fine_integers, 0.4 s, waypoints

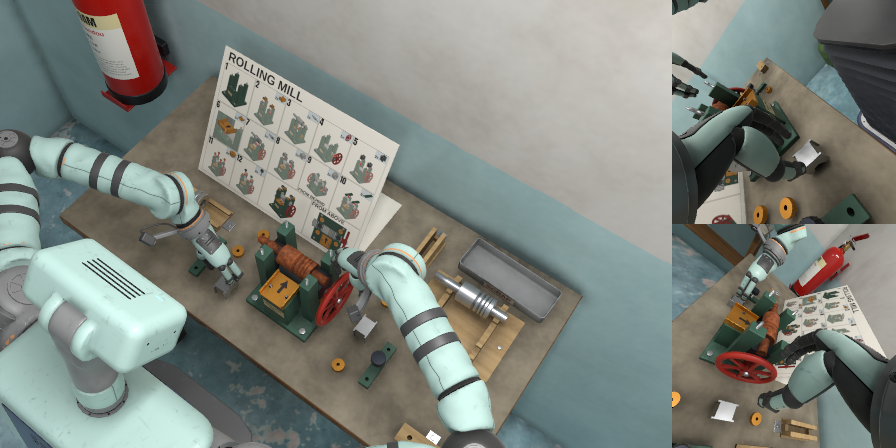R 471 -127 185, -1 -1 -100, 33 94 -1, 54, tips 13 6 105, 18 73 105, 4 73 105. L 382 122 72, 0 0 -100, 0 100 0, 36, tips 13 -15 105, 18 -63 105, 3 -64 105. Base. Camera 16 -444 1335, 40 31 -86, 60 -80 -1
47124,-12723,18472,-5230,-30926,157,5426,1270,574,10458,1789,7256,10538,367,7265,10539,38193,12240,7225,-48,31373,1,3609,1286,-1483,10455,1783,-6338,10543,296,-6366,10536,0,0,0

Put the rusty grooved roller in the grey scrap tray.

47007,-7788,19819,-12481,-28742,112,5475,1271,590,10461,1795,7276,10538,372,7286,10542,38115,14423,9919,-51,31395,-15,3639,1293,-1494,10456,1778,-6393,10540,300,-6374,10532,-12,-14,-4
